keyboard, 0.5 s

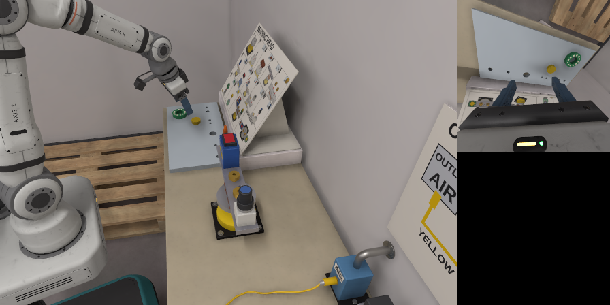R -155 529 908, 22 94 26, -54 -11 84, 72. Camera 673, -1 63 78, 100 2 0

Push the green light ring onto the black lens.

> a40 f62 w109 k2 q22 l5
